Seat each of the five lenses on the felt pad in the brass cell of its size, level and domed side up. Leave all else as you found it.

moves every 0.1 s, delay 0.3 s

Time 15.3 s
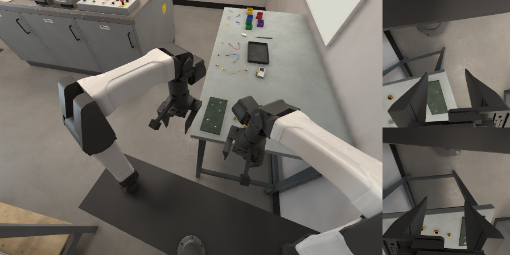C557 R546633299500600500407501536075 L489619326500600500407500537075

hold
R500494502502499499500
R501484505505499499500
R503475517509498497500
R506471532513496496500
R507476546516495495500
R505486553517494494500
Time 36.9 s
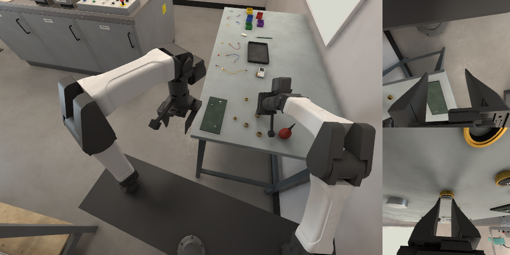C557 R590659374503583556400501505023 L489619326500600500407500537075

R500501499499500500510
hold
hold
R500501499
hold
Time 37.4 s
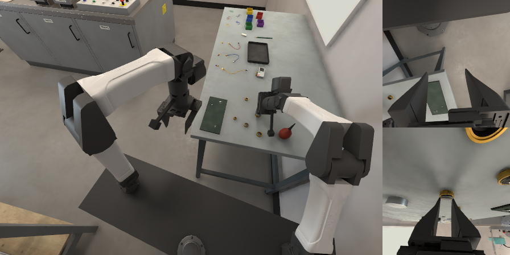C557 R590659375503583556400501505023 L489619326500600500407500537075

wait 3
R499495500500499500500
R498490502501497498500
R500488505503493495500
R501489509504489492483
R500492515505486490500
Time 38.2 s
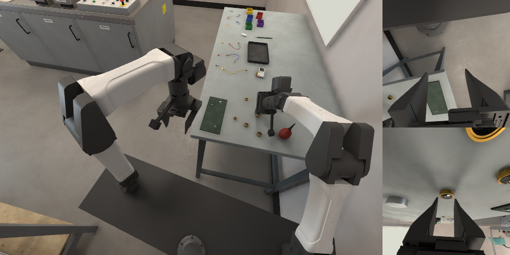C557 R589658375503583556400501504033 L489619326500600500407500537075

R496495520505484488473
R494498522505483488500
R493500523505482488500
R493500524506482488500
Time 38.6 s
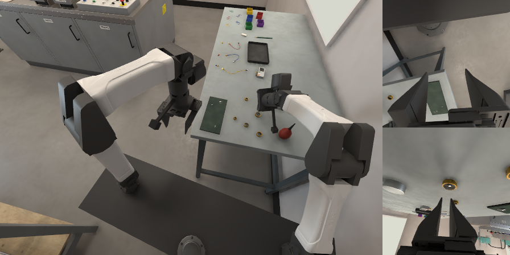C557 R589654378503580560401510492016 L489619326500600500407500537075

R493500525506482488500
R491501523506483488500
R490500522506482488500
R488501520506482488500
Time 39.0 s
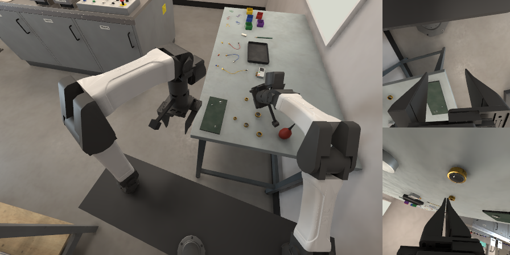C557 R586654387500575566409528469002 L489619326500600500407500537075

R488500520506482488500
R487501519506482489500
R488501517506483490500
R490502514505485491500
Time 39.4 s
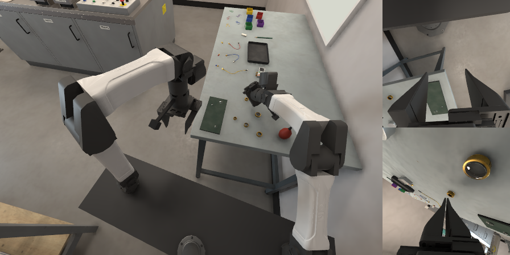C557 R583654395496571571424544452002 L489619326500600500407500537075

R493502512504488492500
R496501509503491494500
R497500507502494496500
hold
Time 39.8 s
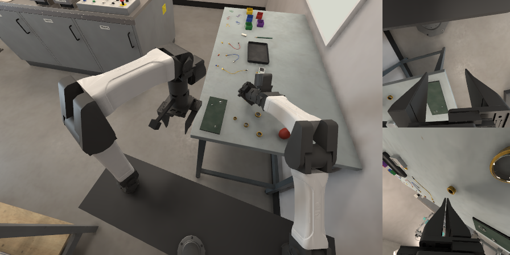C557 R579655401490567573441556441002 L489619326500600500407500537075

hold
hold
R505507501500501500500
R510513502500501499500
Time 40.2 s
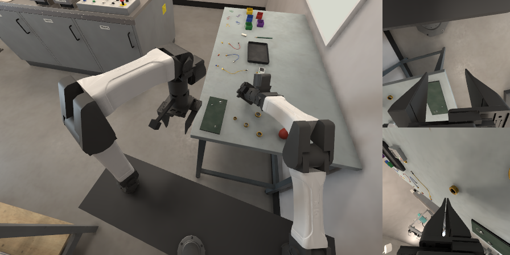C557 R578655403488566574448559439002 L489619326500600500407500537075

R507514502500501499500
R504511502
R501508501
R500506500
hold
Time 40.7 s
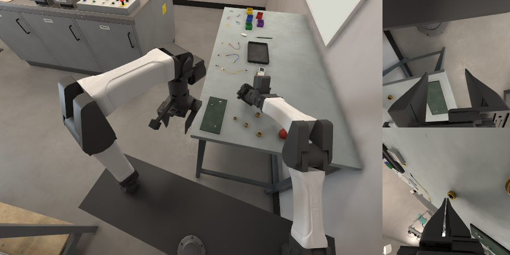C557 R580658403490566574447560439002 L489619326500600500407500537075

R501504499500500500500
hold
hold
R500501497500500500500
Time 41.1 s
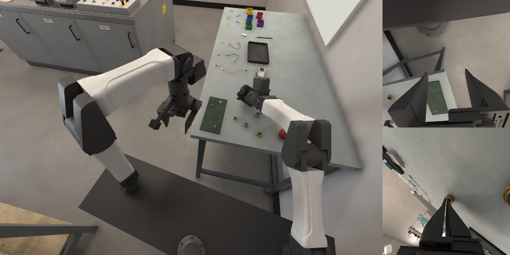C557 R580660403490566575447560440002 L489619326500600500407500537075

R499499495
R500500491
R500502486
R497504482498499500500
